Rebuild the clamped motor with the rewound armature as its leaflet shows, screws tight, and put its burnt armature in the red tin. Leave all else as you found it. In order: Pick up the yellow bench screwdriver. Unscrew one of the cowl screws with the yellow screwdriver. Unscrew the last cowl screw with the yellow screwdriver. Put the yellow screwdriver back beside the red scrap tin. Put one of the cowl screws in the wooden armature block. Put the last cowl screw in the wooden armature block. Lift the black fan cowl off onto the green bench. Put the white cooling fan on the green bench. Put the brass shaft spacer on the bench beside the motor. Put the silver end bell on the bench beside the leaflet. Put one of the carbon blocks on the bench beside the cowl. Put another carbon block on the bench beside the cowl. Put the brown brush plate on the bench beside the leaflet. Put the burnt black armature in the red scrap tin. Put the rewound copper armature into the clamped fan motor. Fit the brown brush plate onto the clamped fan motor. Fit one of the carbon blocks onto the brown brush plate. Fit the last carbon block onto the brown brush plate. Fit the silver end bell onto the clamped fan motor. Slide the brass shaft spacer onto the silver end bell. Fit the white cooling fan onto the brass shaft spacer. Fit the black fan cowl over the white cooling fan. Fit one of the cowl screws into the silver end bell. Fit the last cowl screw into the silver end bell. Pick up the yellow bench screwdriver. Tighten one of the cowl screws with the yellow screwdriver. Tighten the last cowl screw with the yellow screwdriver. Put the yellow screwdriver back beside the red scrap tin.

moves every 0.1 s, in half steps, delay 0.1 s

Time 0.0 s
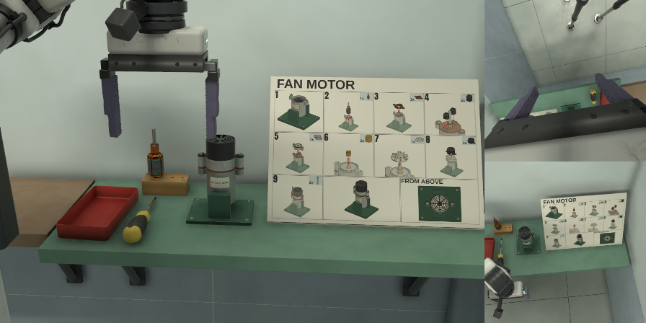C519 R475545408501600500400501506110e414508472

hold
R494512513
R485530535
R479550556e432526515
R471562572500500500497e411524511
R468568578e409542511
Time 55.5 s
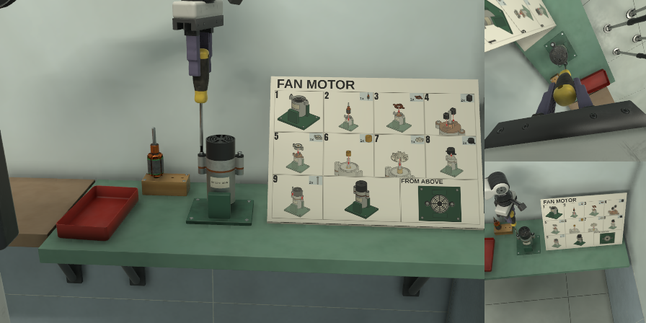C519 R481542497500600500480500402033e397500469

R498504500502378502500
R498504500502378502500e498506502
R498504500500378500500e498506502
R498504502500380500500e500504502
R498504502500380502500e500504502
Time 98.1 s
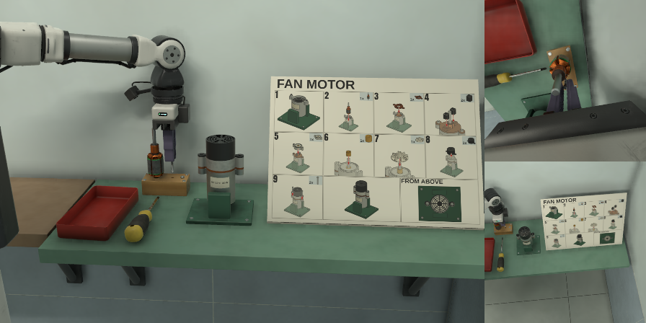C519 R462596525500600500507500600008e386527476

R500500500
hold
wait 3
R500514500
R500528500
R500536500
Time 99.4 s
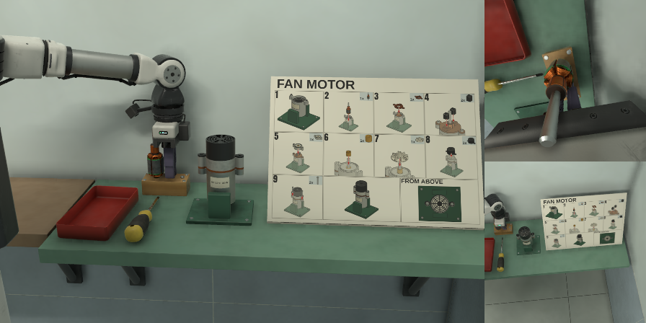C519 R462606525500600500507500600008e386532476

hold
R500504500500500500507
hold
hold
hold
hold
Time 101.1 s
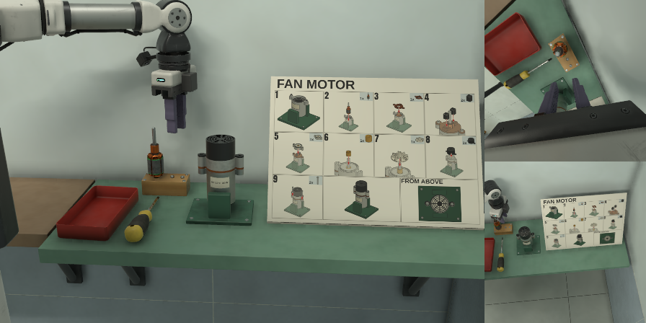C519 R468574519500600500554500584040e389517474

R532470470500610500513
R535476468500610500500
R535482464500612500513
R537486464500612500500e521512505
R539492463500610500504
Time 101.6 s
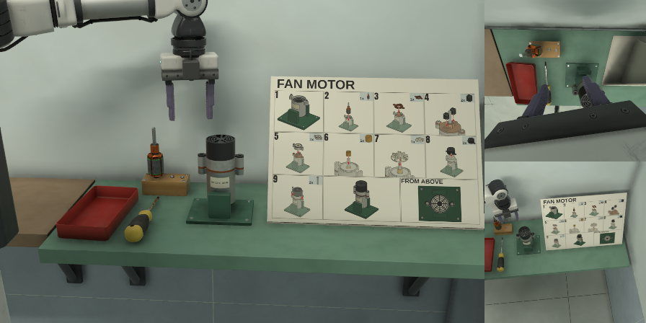C519 R477567510500600500600500497072e394518475

R541496463498610500500
R539500463498610500500
R539506463500610500500
R535516466500610500500
R529526469500612500500
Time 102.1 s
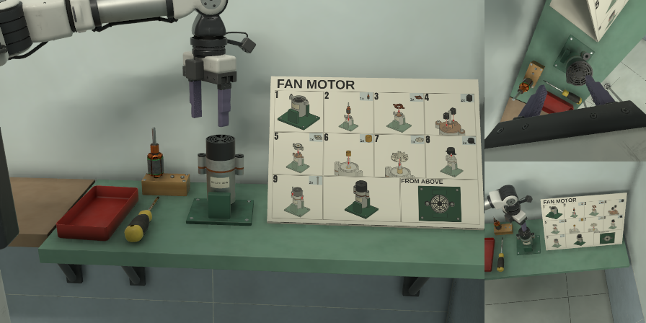C519 R487567500500600500549500413075e401521476

R521538478498592498500
R511546490498556498500
R502546498500524500500
R500534500
R500518500500500500496
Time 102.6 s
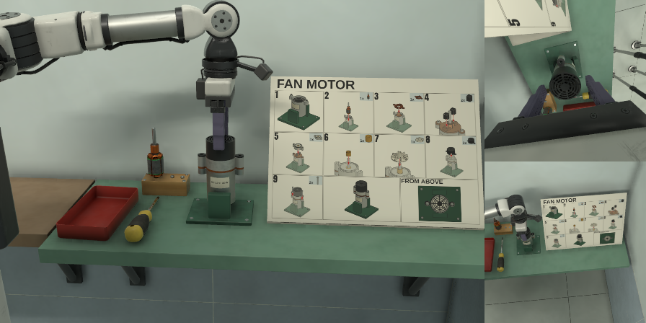C519 R491578496500600500493500400075e402527477

R500508500500500500500
hold
R500500500500500500496
hold
R500500500500500500496
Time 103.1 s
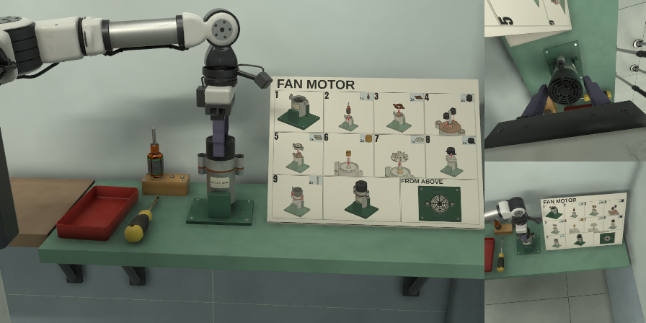C519 R491580496500600500493500400067e402528477

hold
R500500500500500500496
hold
R500500500500500500496
hold
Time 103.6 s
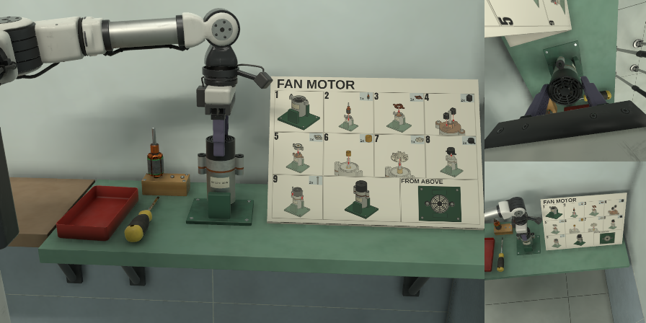C519 R491580496500600500493500400057e402528477

R500500500500500500496
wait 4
R500470500
R500440500
R500424498
R499428492
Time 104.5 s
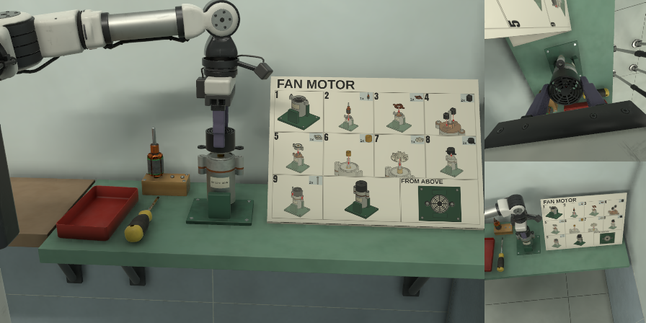C519 R491571496500600500493500400057e403523476

R498450462
R496480426
R495514408e480508501
R495544406e485524505
R495574420
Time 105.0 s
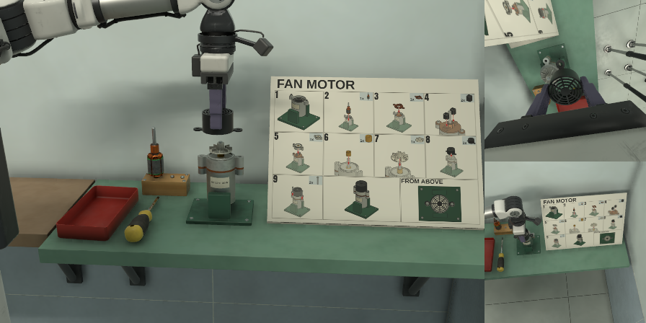C519 R490565480500600501493501400057e400521476

R494594440
R497604458
R499608472
R499608482
R498604490
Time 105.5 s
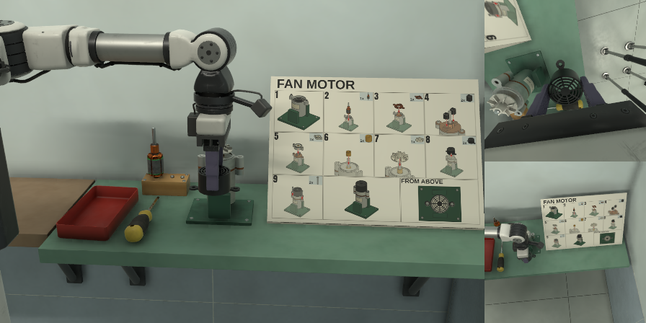C519 R489592467500600500493500400057e399533478

R499586496
R500566498
R500544500
R500528500
hold
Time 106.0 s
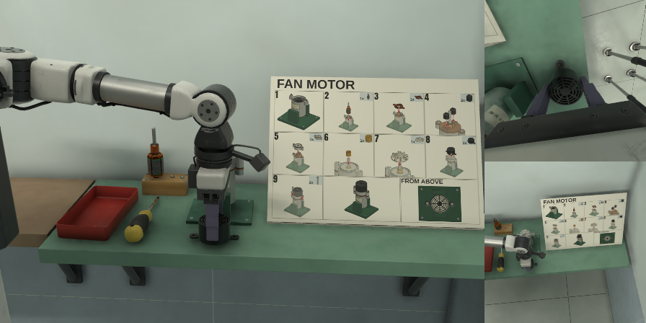C519 R489610467500600500493500400057e399541478

hold
R500502502500500500518
hold
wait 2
R500502500
hold
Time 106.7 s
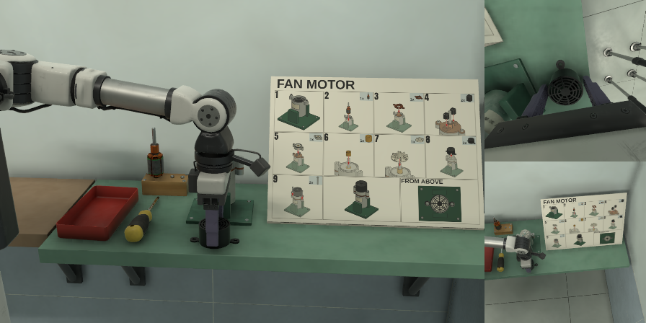C519 R489611467500600500493500400075e399542478

R500496500
R500474500
R500446500e496478501
R500422502
R499408506500500500497
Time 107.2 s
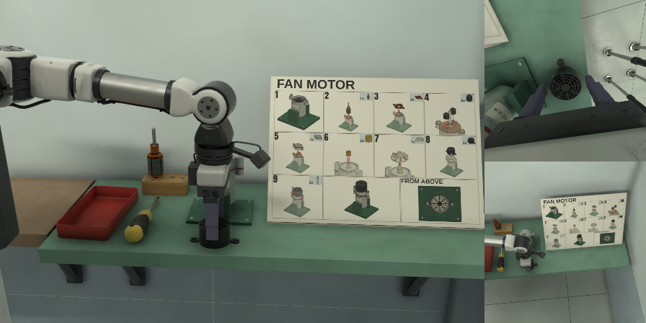C519 R489603467500600500493500400075e399537478

R500400512
R502400522
R504406538
R505414554500498500496
R504434574500498500496
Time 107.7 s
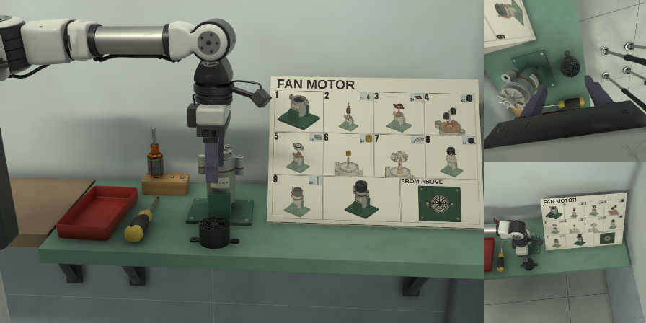C519 R489577473500600500493500400070e399524477

R505456590500500500496
R505484592500500500496
R505506582500500500496
R505528552500500500496
R501540520502500500496
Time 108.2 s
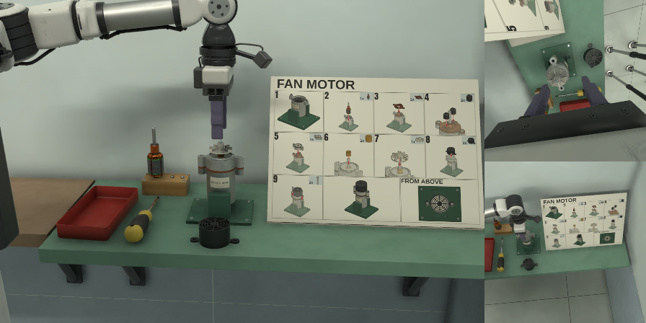C519 R490571495500600499493499400060e402524477

R499538504502500500496
R500526500502498500496
R500512500500498500496
R500504500500500500496
R500500500500502500496
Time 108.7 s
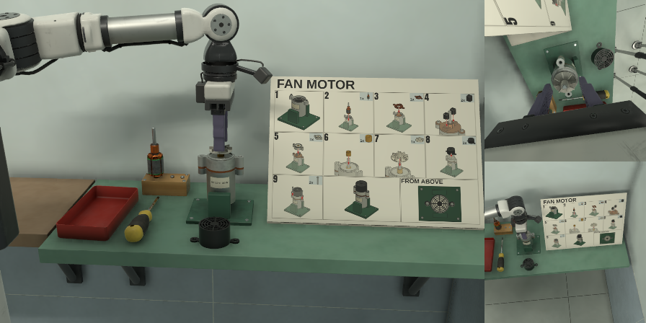C519 R490578496500600500494500400050e402526477

R500500500500500500496
R500500500500500500496
R500500500500500500496
R500500500500500500496
R500500500500500500496
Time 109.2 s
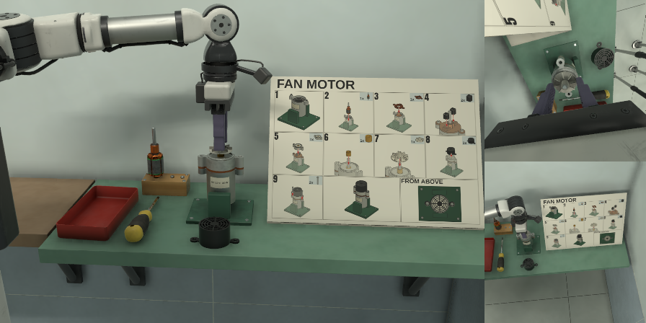C519 R491578496500600500494500400040e402526477

R500500500500500500496
R500500500500500500496
R500500500500500500496
R500500500500500500496
R500500500500500500496
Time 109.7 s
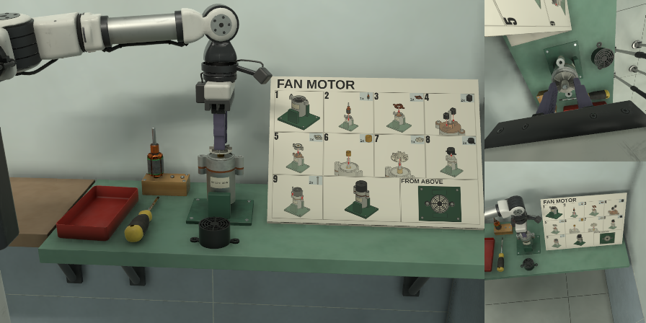C519 R491578496500600500494500400032e402526477

R500500500500500500496
R500500500500500500496
R500500500500500500496
R500500500500500500496
R500500500500500500496
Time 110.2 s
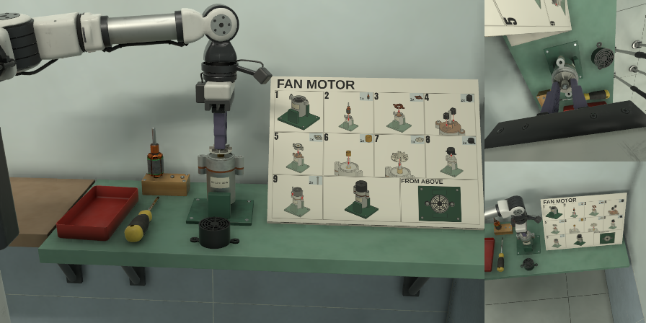C519 R491578496500600500494500400020e402526477

R500500500500500500496
R500500500500500500496
R500500500500500500496
R500500500500500500496
hold
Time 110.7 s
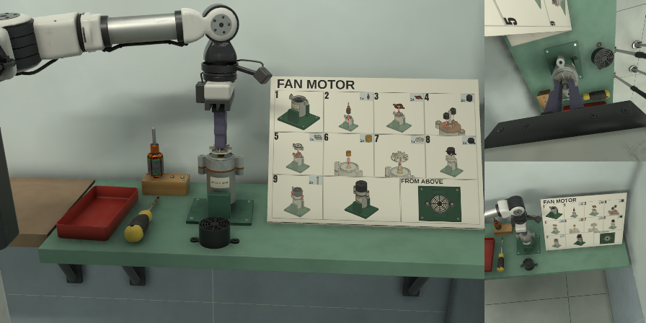C519 R491578496500600500494500400013e402526477

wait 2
R500474500e502496500
R502450498500500500506
R510444488
R520454476
R541474453
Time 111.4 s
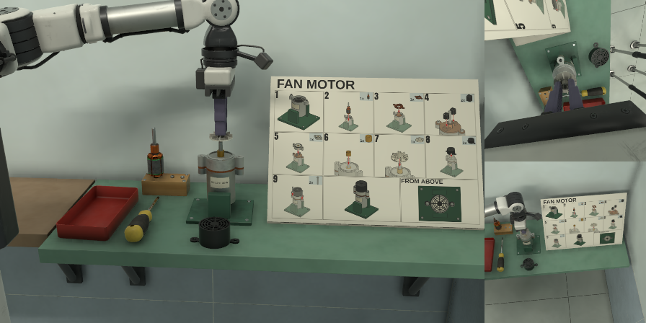C519 R492568494501600500494500400013e404522476

R558494434
R561518427
R554538434
R542566450500500500500
R531586465
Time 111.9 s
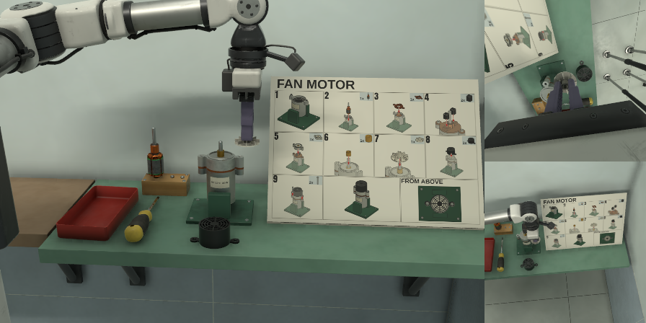C519 R506572478500600500494500400013e416524475

R518600477
R512602486
R507604491
R503600495
R502584498
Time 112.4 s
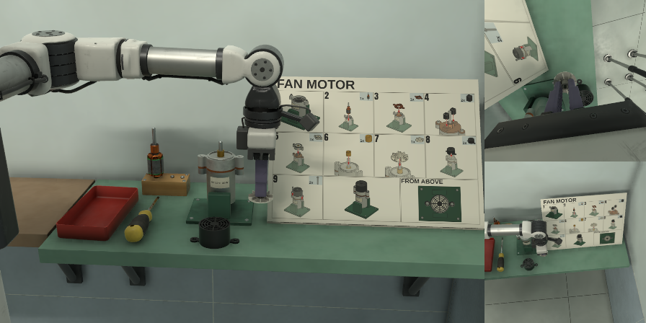C519 R510599473500600500494500400013e420537476

R500564498
R500542500
R500526500
R500512500
hold
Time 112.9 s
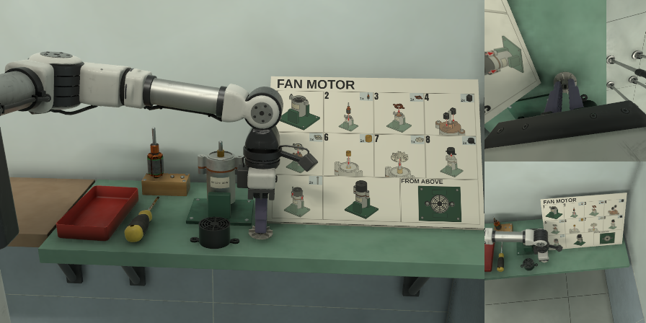C519 R510612473500600500494500400013e420542476

hold
R500502500500500500510
R500502500500500500509
hold
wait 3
R500486500
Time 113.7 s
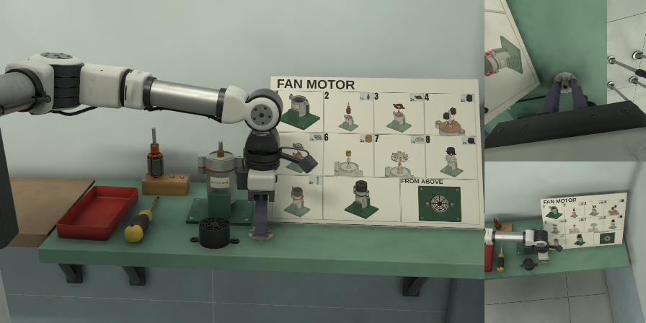C519 R510612473500600500494500400022e420542476

R500460500
R498430502
R498410502
R497398505e494454499
R493394509e496456499
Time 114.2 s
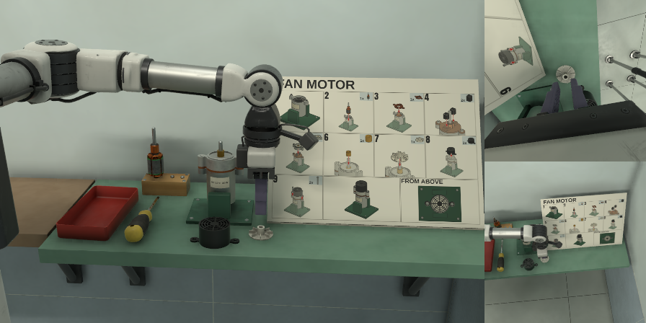C519 R510596473500600500494500400022e419533476

R486396516
R480398524
R468410538
R456422554
R446450566
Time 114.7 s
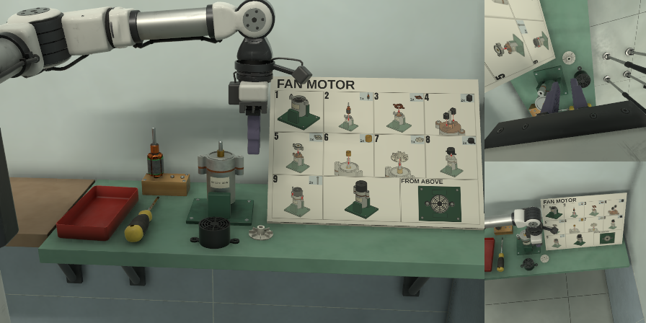C519 R504569480501600500494500400022e413521476

R437482573
R444520566
R461554545
R480568524
R493564509
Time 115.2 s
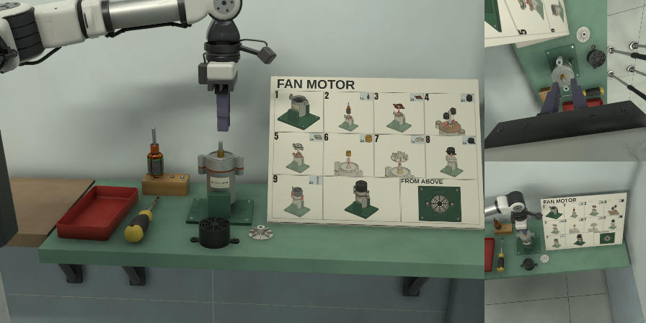C519 R491572496500600500494500400022e402525477

R498548502
R500532498
R500518498
hold
hold
